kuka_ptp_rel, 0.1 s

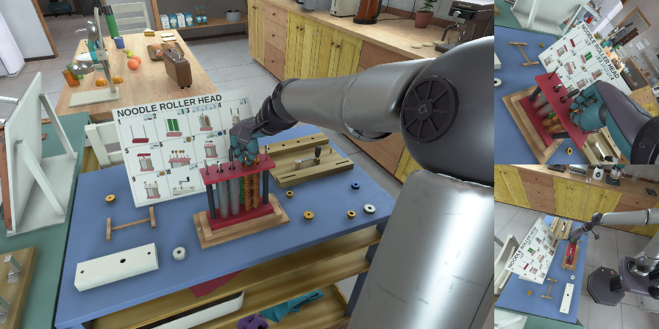R joints 42 21 33 95 21 34 -56, 590 -59 214, 10 -3 -99, 89 45 8, 4, tips 14 39 123, 21 58 125, 4 59 125, -13 54 122, -28 56 109. Torso joints 606. Base. Camera 42 121 645, 75 -25 -61, -34 -94 -3

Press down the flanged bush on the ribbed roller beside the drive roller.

PTP_REL {A1 -0.03, A2 -0.59, A3 -0.10, A4 -0.58, A5 -0.08, A6 1.02, A7 0.48}
GRIP(20.5)
SET_thumb({thumb_x -0.9, thumb_y -11.0, thumb_z 1.0})
SET_index({index_x 0.1, index_y 9.0, index_z 0.0})
SET_middle({middle_x 0.2, middle_y 6.1, middle_z 0.0})
SET_ring({ring_x 0.0, ring_y 3.4, ring_z 0.0})
SET_little({little_x 1.0, little_y 6.4, little_z -1.0})
